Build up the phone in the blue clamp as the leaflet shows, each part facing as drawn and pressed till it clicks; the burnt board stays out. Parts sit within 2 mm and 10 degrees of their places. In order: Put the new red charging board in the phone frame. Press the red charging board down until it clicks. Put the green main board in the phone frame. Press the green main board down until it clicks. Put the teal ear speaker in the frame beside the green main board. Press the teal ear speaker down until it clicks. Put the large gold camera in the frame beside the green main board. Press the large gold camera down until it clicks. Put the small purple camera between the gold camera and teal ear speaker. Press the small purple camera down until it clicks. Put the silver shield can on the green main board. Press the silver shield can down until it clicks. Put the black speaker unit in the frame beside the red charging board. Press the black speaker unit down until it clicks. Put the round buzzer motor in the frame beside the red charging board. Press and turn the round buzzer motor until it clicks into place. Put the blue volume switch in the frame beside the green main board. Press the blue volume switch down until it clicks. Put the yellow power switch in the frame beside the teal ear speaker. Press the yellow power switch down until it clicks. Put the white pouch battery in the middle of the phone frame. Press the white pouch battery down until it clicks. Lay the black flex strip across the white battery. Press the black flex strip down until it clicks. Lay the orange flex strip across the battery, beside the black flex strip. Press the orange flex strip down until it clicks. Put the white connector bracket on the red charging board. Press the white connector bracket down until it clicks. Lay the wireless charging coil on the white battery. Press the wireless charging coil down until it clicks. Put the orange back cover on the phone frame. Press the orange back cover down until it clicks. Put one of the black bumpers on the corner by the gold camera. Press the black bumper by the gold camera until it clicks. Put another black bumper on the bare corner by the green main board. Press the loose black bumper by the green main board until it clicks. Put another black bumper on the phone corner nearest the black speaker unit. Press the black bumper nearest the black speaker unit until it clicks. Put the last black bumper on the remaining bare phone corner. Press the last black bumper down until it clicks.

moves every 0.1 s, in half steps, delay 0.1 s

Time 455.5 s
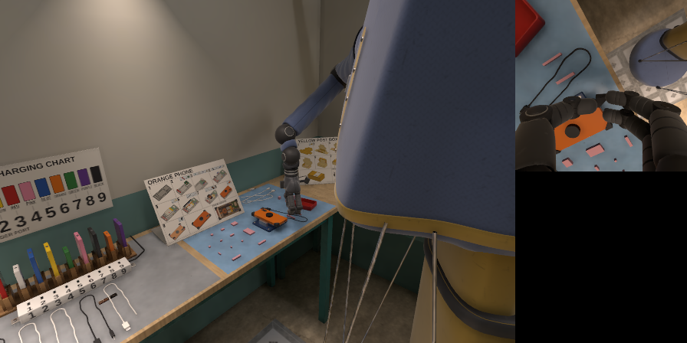C519 R526644532501600499503499400010t500482658i515516660m485513659e595500594

R482496505502580501500
R483498504500580500500
R483500504500576500500
R485502505500572500500
R489506504500562500500
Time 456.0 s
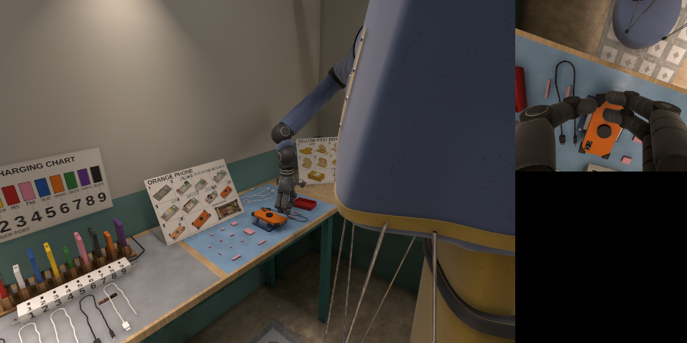C519 R521645534500600499438500421010t500482658i515516660m485513659e592501594

R492512501500550500500
R496514499502534501500
R498514499
R501510498
R503506497500500500500
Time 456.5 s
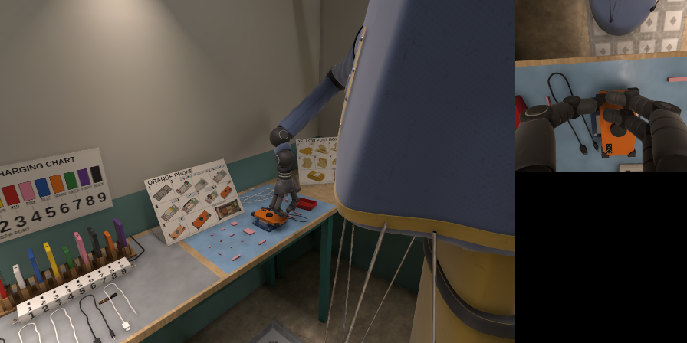C519 R520648534500600500420500440010t500482658i515516660m485513659e591503594

R503502497
hold
hold
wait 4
R501500496500502500500
R503504497
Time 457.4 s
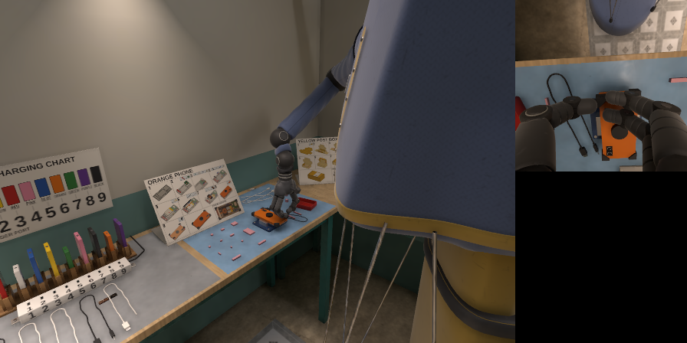C519 R520649534500600499420500441010t500482658i515516660m485513659e590503594

hold
hold
hold
R501498496
R501502496
R501506498
